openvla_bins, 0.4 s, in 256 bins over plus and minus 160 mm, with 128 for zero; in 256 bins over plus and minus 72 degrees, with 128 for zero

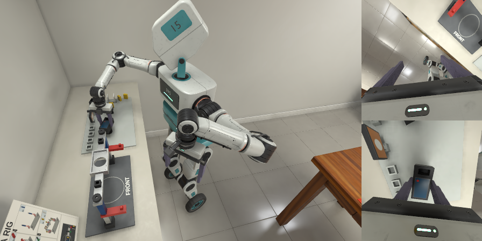R -500 25 1292, -4 74 68, 100 8 -3, 58. L 9 194 743, -4 74 67, -87 -35 34, 128. Base. Camera 989, 4 -74 -67

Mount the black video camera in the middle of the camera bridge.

130 89 92 128 128 128 95 128 128 128 128 128 128 255 128 128 128
